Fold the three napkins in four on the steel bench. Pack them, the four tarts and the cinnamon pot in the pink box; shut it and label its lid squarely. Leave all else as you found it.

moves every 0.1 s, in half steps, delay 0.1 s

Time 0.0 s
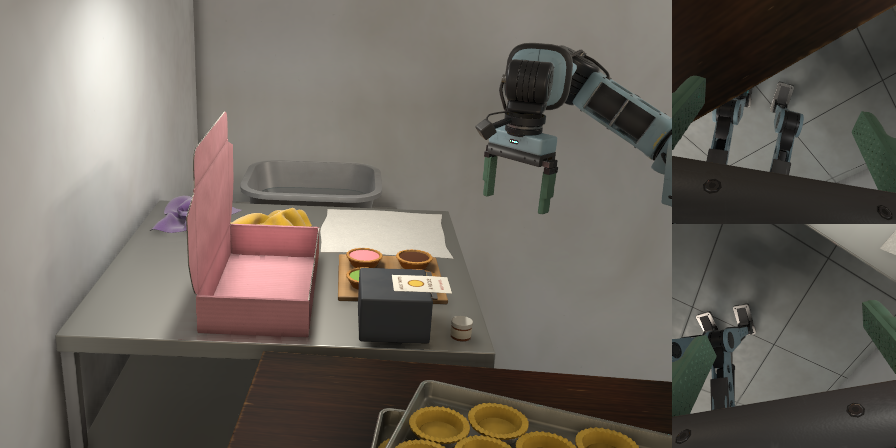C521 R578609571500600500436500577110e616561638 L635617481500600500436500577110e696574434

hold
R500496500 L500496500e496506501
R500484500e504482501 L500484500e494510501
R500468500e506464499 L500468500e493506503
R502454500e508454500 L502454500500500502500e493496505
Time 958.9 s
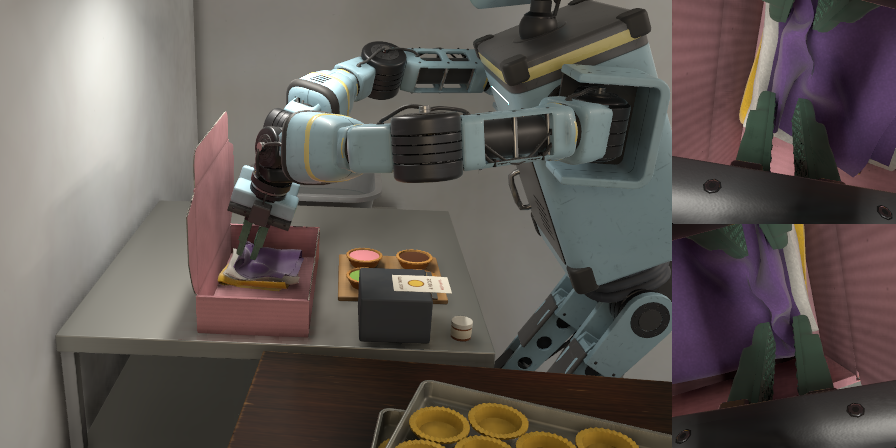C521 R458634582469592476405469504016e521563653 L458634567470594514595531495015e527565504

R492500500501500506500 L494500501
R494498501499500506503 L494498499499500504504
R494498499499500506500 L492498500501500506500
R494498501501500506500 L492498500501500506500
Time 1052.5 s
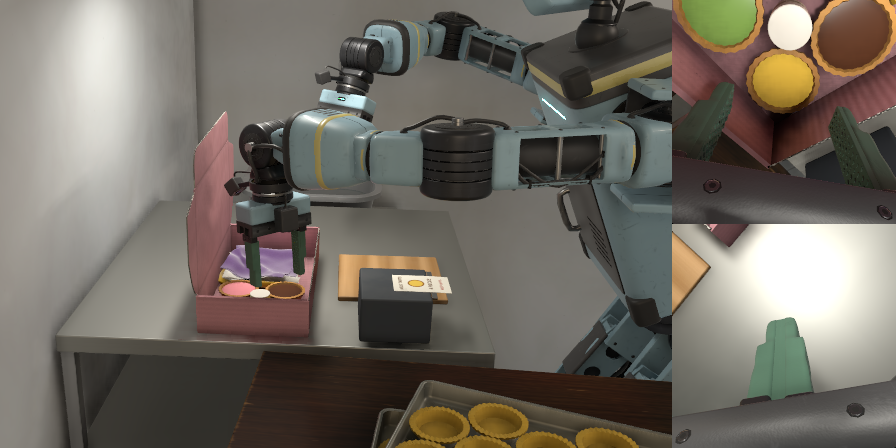C521 R496605628474591467421500561000e565549701 L474627528506599491580500560072e535566489

L499460506505506503500
L499458506503508505500
L496456507503510507497
L494454509502512511497
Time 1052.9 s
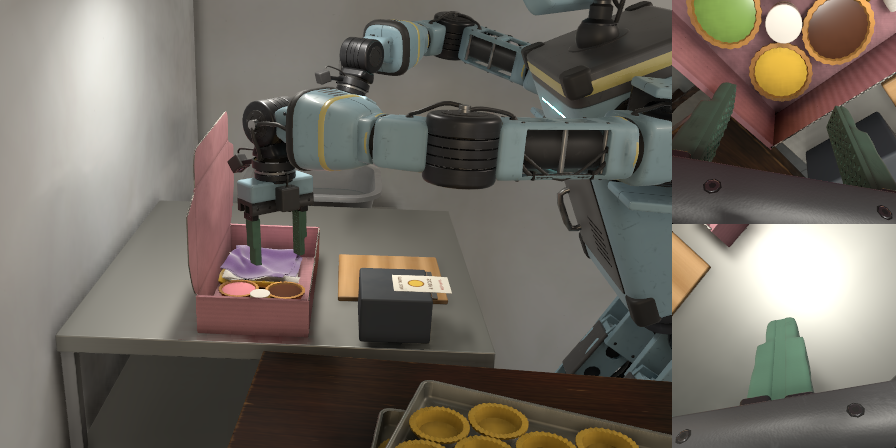C521 R496605628474591467421500561000e565549700 L474617530502600494583501556066e536560487

L494452511501514513497
L493448515501516513500
L490448516501518513497
L488448516501518515500e505472497
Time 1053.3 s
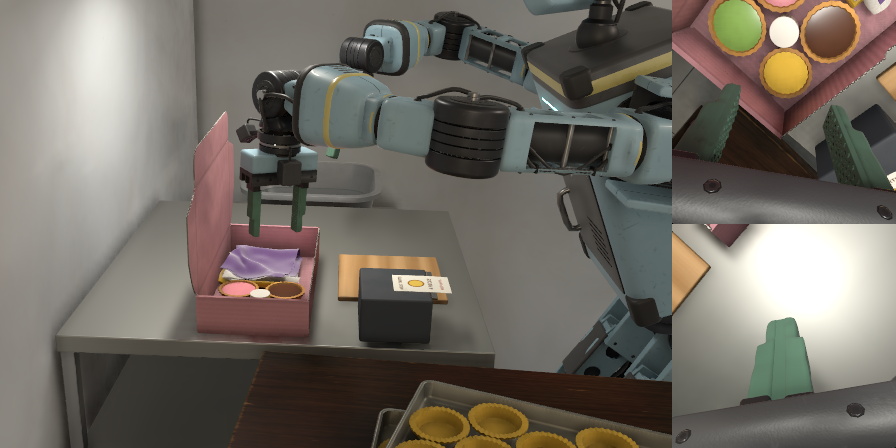C521 R496605628474591467421500561000e565549700 L472606532493600496588508546060e537555486

L488448518501518515497e504470501
L488446518501520515500
L487448520501520515497
L486452517501518515500
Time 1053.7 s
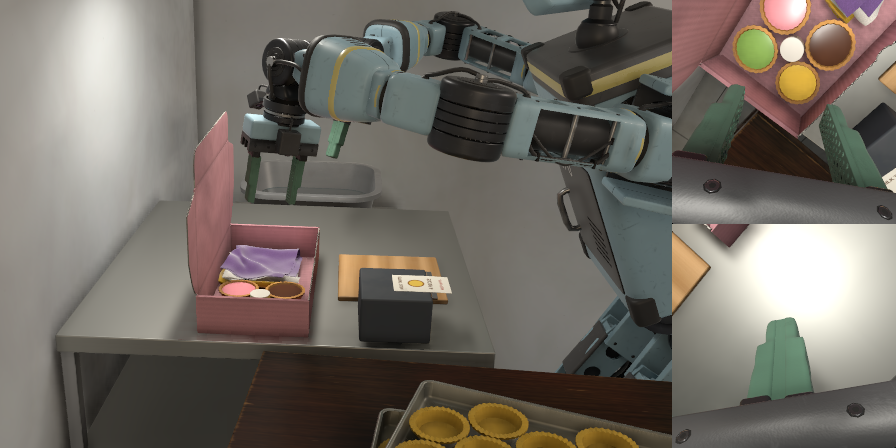C521 R496605628474591467421500561000e565549700 L470596536483598498592517535057e537550485

L486452517501516515497
L486454517499516512500
L484452517495516511497
L480452516495514511500
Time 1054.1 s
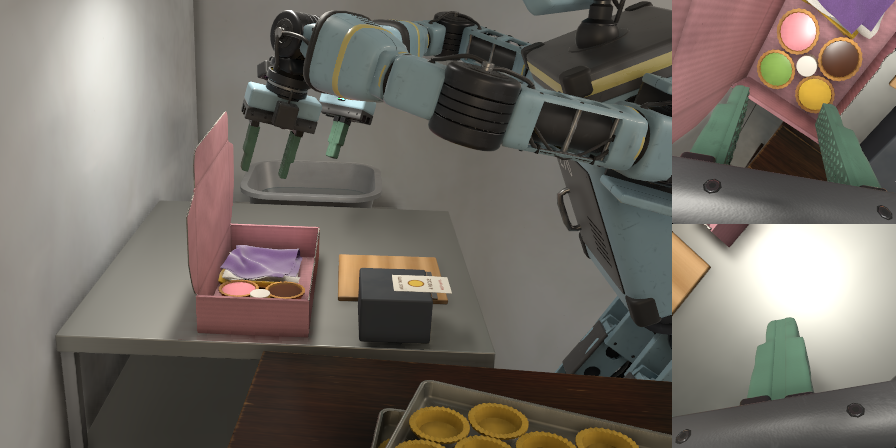C521 R496605628474591467421500561000e565549700 L467585540472596501594527521048e538546488

L480452518496514509497
L478456518496514509500e498476526
L476460515496512509497e500476527
L476468515496512509500
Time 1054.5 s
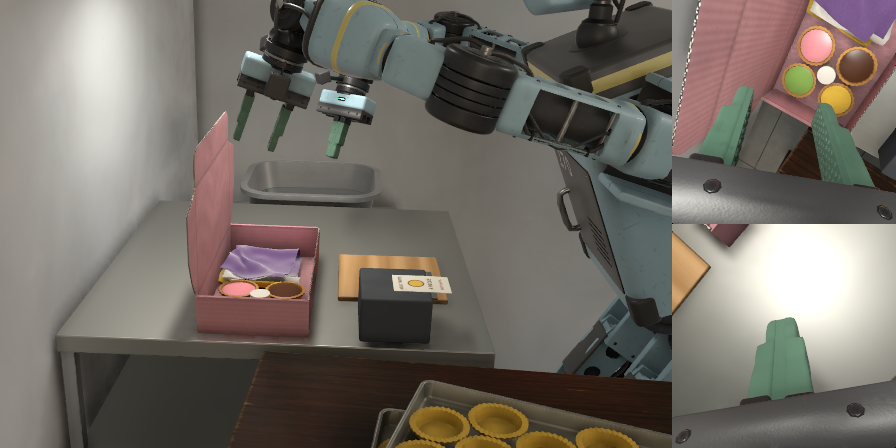C521 R496605628474591467421500561000e565549700 L463576543466594501593534512045e537542492

L477480513496510507500
L477482511498508508500
L478492507498506508497
L476494507496506507500
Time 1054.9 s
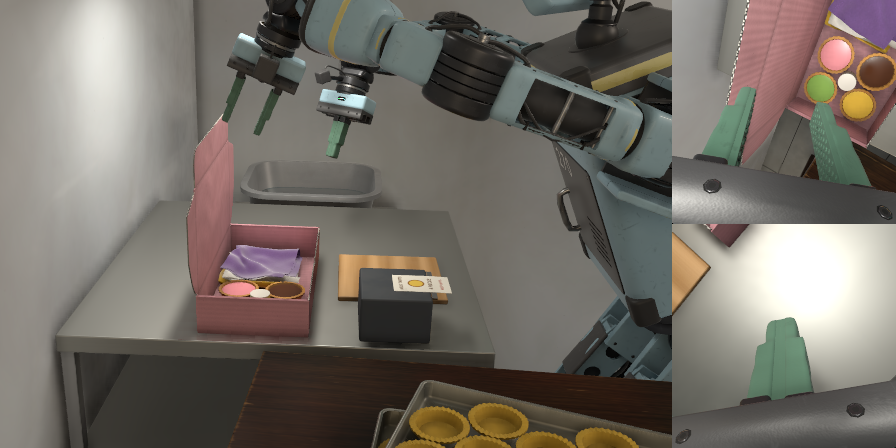C521 R496605628474591467421500561000e565549701 L457570546460592502592540503039e537540498

L474496507496506507500
L476496509499504506500
L476496507499504506500
L478496505499504506500
